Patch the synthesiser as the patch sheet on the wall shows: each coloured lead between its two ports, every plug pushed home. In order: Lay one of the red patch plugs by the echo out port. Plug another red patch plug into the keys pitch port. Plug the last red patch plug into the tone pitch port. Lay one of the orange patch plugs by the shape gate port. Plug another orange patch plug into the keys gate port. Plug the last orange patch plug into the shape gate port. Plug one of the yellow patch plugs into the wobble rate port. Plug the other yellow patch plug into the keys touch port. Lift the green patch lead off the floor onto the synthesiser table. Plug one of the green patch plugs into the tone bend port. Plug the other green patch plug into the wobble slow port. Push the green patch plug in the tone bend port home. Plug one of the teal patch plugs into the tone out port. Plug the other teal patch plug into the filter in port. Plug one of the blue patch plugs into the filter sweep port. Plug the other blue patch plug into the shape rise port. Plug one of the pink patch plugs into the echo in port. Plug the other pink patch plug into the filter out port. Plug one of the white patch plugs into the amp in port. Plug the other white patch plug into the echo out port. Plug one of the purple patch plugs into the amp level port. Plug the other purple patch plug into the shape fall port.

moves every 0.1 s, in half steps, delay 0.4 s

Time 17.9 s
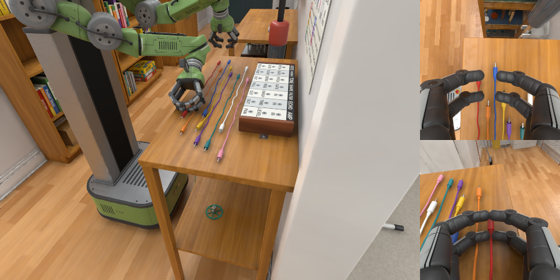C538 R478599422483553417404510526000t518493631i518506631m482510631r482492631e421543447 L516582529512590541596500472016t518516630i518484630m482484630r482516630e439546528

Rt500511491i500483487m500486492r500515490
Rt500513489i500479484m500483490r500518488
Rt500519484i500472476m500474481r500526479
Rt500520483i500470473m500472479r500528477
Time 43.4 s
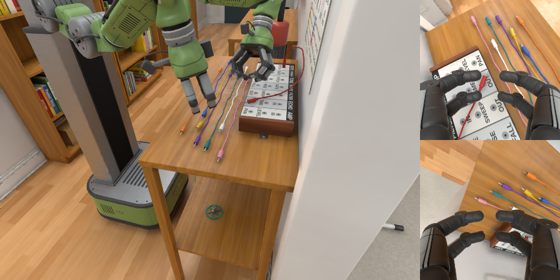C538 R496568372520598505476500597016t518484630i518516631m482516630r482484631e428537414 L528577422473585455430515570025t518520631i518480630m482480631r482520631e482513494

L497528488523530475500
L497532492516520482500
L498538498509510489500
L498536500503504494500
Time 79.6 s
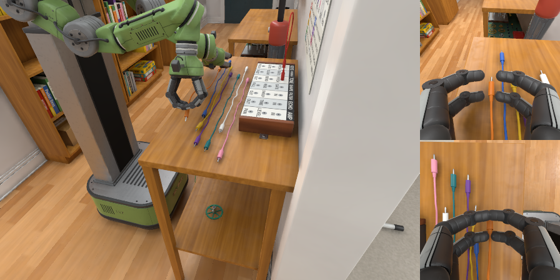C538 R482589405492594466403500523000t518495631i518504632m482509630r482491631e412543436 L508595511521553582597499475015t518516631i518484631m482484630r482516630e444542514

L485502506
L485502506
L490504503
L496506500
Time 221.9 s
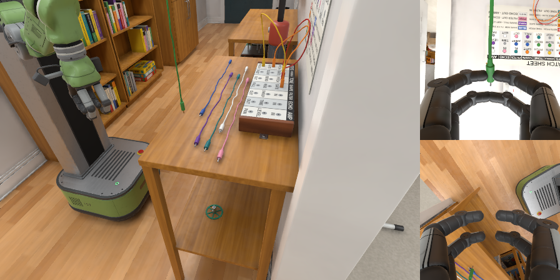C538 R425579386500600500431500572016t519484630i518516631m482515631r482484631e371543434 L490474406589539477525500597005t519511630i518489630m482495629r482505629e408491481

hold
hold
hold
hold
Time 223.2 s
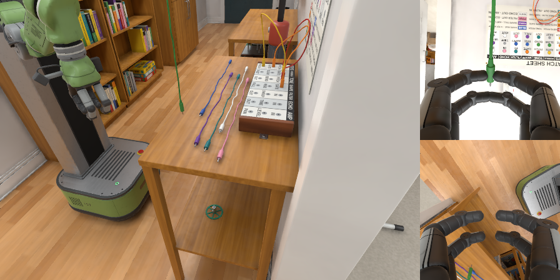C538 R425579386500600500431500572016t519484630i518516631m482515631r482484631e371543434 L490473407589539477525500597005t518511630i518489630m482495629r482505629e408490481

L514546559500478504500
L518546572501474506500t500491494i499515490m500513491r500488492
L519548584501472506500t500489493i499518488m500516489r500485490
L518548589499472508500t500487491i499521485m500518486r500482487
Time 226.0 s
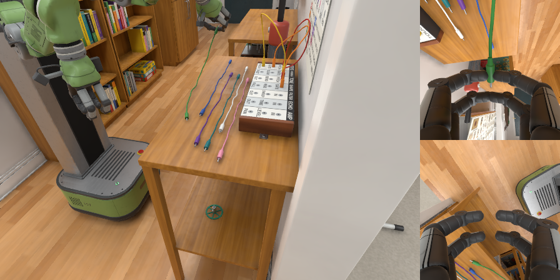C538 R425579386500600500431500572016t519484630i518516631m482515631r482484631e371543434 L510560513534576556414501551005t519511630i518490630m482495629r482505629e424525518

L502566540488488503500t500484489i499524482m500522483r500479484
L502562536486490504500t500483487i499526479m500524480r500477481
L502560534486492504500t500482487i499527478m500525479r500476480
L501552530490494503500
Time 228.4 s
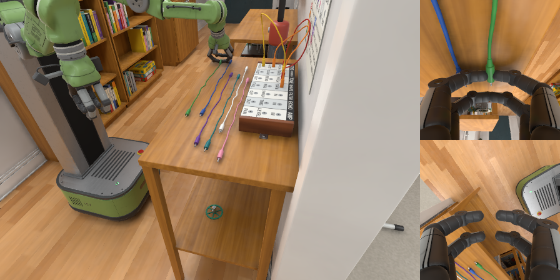C538 R425579386500600500431500572016t519484630i518516631m482515631r482484631e371543434 L513602538512590542404499528005t519511630i518490630m482495629r482505629e432533532

Lt500501500i500500501m500500501r500500501
Lt500502500i500499500m500499500r500501500
Lt500502499i500498499m500499499r500502499
Lt500502500i500498500m500498499r500502499
Lt500506501i500494500m500492500r500508500
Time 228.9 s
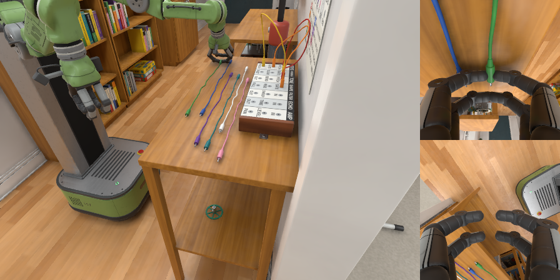C538 R425579386500600500431500572016t519484630i518516631m482515631r482484631e371543434 L513602538512590542404500528005t519511630i518490630m482495629r482505629e432533532

Lt500505500i500493500m500491500r500508501
Lt499502500i500496500m500493501
Lm500496501
hold
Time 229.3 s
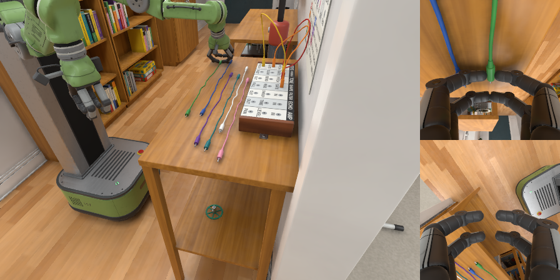C538 R425579386500600500431500572016t519484630i518516631m482515631r482484631e371543434 L513602538512590542404499528010t519514630i518488630m482493630r482508629e432533532

Lt500499500m500499500r500501500
L498496500
L498486500498502500500
L494476501498506500500i500501500
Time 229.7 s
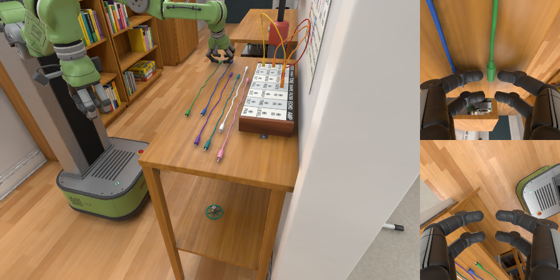C538 R425579386500600500431500572016t519484630i518516631m482515631r482484631e371543434 L513602538512590542404499528019t518517630i518482630m482485630r482515630e432533532

L486466500496516502500e477512507
L475462497494532505500
L465460494493550507500
L457460493491564511500
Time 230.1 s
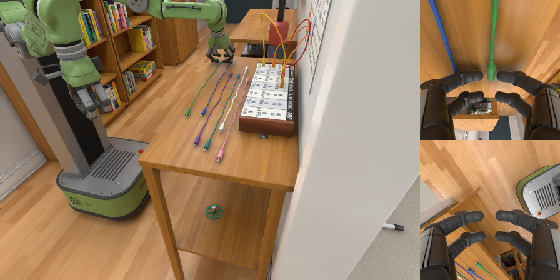C538 R425579386500600500431500572016t519484630i518516631m482515631r482484631e371543434 L513601538512590542404499528018t518517630i518482630m482484631r482516630e432533532

L451460493489572513500
R501498506496498500500 L451462495487574513500
R503500524489492505500 L452466499490576515500
R507502544479486512500 L452472503492578517500
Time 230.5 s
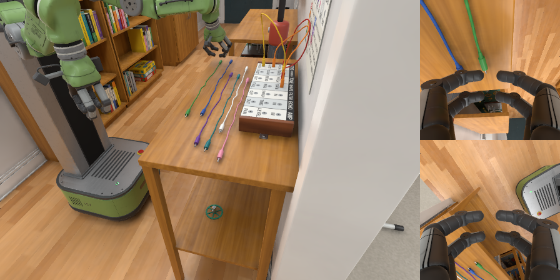C538 R425579386500600500431500572016t519484630i518516631m482515631r482484631e371543434 L509593537518592535413499550017t518516630i518483630m482484631r482516630e422536535

R508504559469480515500e483498546 L453480509496580519500e485500512
R510504571464478518500 L453486515500580520500
R512504577462476520500 L452490519502580522500
R513504579460474520500 L452494519505582524500
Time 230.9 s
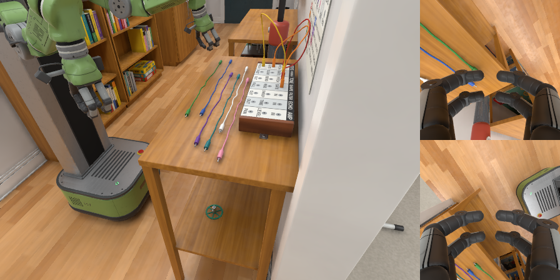C538 R425579388498600496429502570016t519484630i518516631m482515631r482484631e371544436 L499585535524596515452498588017t518516630i518483630m482484631r482516630e409539540

R513504579460472520500 L456494519505582524500
R511506581460474520500 L460494518506580521500
R511508581460474520500 L462494516510580521500
R513508581462474520500 L466496516514578519500
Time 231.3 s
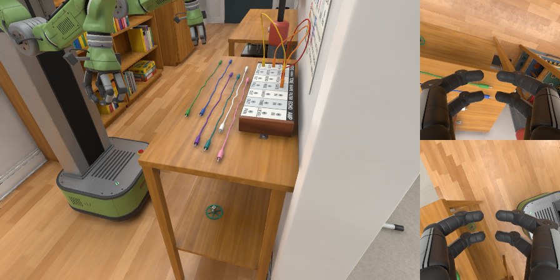C538 R428580402488595470418507557016t519484630i518516631m482515631r482484631e367544446 L488582537515599503510496599017t518516630i518483630m482484631r482516630e405539544

R513508579464474520500 L469500513518576516500
R510506573466476518500 L473502509523572512500
R509506561471480515500 L477500507527570509500
R505504546479486512500e523480524 L478500504529570507500
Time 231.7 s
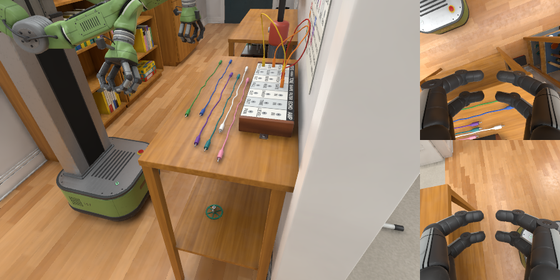C538 R430580418483578440407508536016t519484630i518516631m482515631r482484631e365544452 L479580541501600504566497575017t518516630i518483630m482484631r482516630e404537544

R500502522 L478502502529568507500
L480504500527564505500
L484502500523554504500
R498500498500500500500 L488500499517538504500
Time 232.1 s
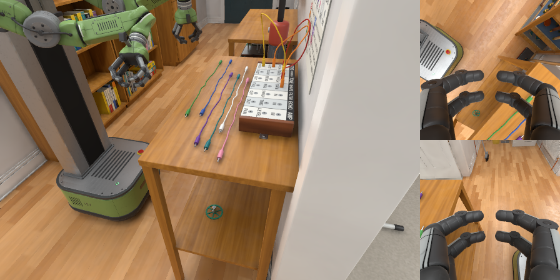C538 R433581434487557419402502518016t519484630i518516631m482515631r482484631e369541458 L474581544499598521596496528017t518516630i518483630m482484631r482516630e401540543

L492500501508518503500
hold
L498500500500500500500
R498498500
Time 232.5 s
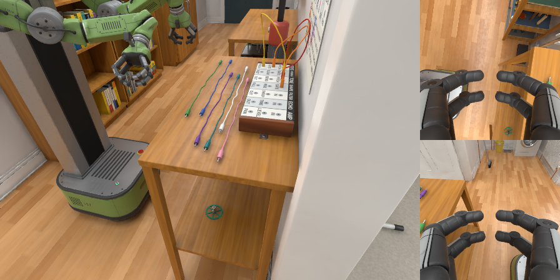C538 R434581436487553416401500515016t519484630i518516631m482515631r482484631e371539459 L470581545509592538598498480017t518516630i518483630m482484631r482516630e394548542

L498498498 B501500500
B508500500
B519500500
B530500500
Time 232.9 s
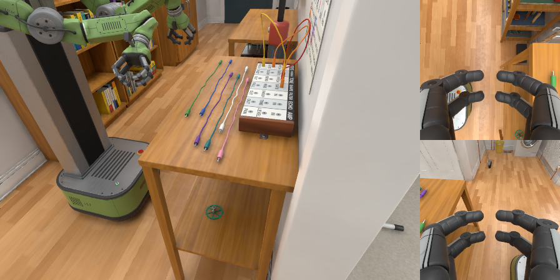C538 R434581436487553416401500515016t519484630i518516631m482515631r482484631e371540459 L469581545511591540596500472017t518516630i518483630m482484631r482516630e393550542

B540500500
B548500500
B552501500
B554501500
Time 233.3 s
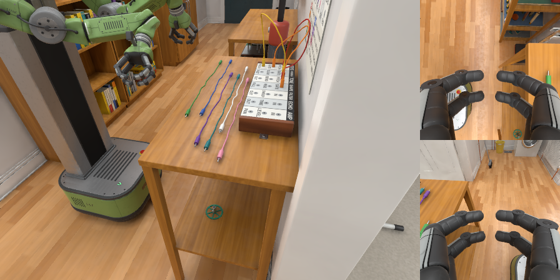C538 R438581435488553416401501515016t519484630i518516631m482515631r482484631e375540458 L473580544512591540596500472017t518516630i518483630m482484631r482516630e397550541

B552500500
B547500500
B540500500
L494496501 B532500500
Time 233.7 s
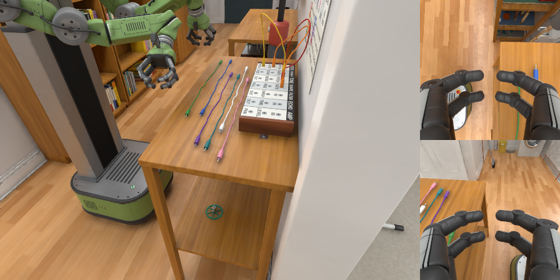C538 R459581429487553416401500515016t519484630i518516631m482515631r482484631e394540453 L495581538511591540596500472017t518516630i518483630m482484631r482516630e415550536

B521500500
B509501500
hold
hold
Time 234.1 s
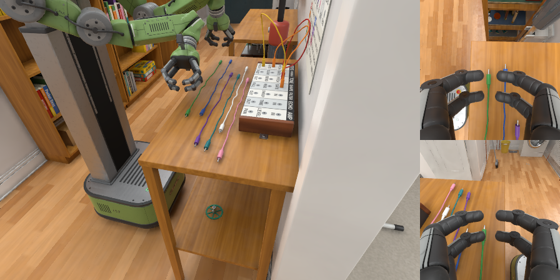C538 R478582424487553416401500515016t519484630i518516631m482515631r482484631e413539447 L514581532511591540596501473017t518516630i518483630m482484631r482516630e435550530

hold
hold
hold
hold
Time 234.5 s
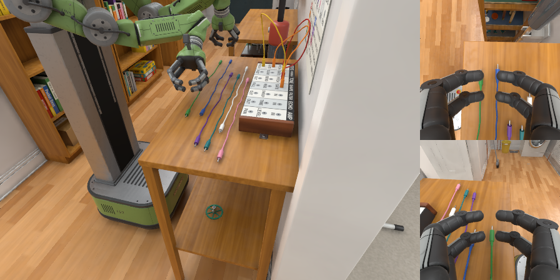C538 R481581423487553416401500515016t519484630i518516631m482515631r482484631e418539446 L517581532511591540596500473017t518516630i518483630m482484631r482516630e440550529

hold
hold
hold
R496522500500502500500
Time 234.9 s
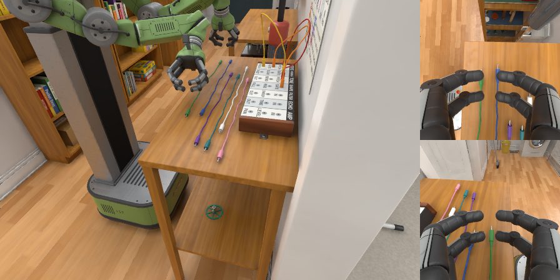C538 R482581423487553416401500515016t519484630i518516631m482515631r482484631e419540446 L517581532511591540596501472017t518516630i518483630m482484631r482516630e441550529

R498544500500506500500
R498558498500506500500
R496560498500504500500
R494552501502504498500
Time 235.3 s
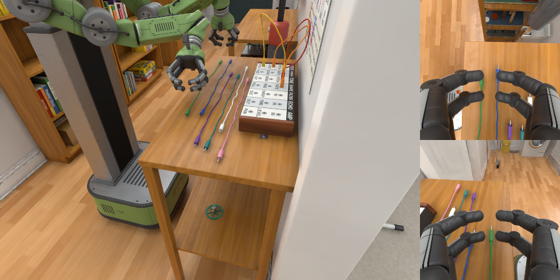C538 R481582423487553416401500515016t519484630i518516631m482515631r482484631e419539446 L517581532511591540596500472017t518516630i518483630m482484631r482516630e441550529

R496540500502502498500
R498526500
R498516500
R498508500
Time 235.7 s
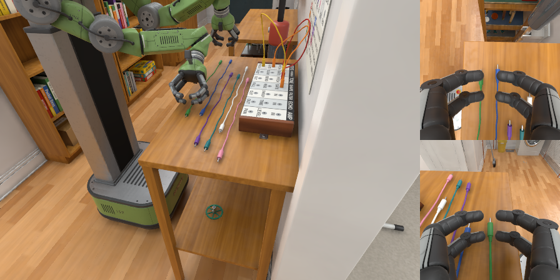C538 R481594423483552416402499519016t519484630i518516631m482515631r482484631e421545447 L517581532511591540596500472017t518516630i518483630m482484631r482516630e441550529

hold
Rr500499500
hold
Rt500503500i500497500m500497500r500502500
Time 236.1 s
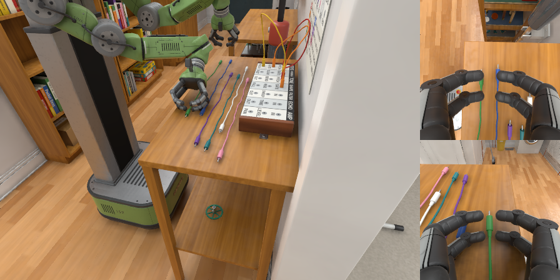C538 R481599423483553417402500520016t519484630i518516631m482516631r482485630e422548447 L517581532511591540596500472017t518516630i518483630m482484631r482516630e441550529

Rt500505500i500495500m500495500r500504500
Ri500495500
Rt500504500i500495500m500495500r500505500
Rt500503500i500495500m500495500r500505500
Rt500503500i500495500m500495500
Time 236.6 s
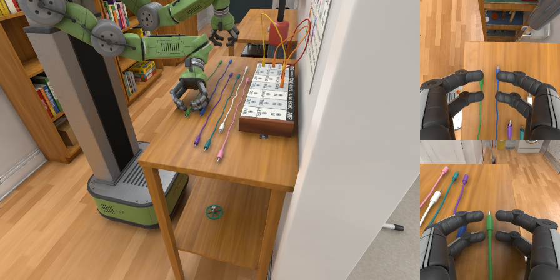C538 R481600423483553417402500520014t519485630i518515631m482515631r482485630e422548447 L517581532511591540596500472017t518516630i518483630m482484631r482516630e441550529

Rt500503500i500495500m500495500r500505500
Rt500504500i500495500m500501500r500500501
Rt500504500i500495500m500501500r500499500
Rt500504500i500494500r500499500
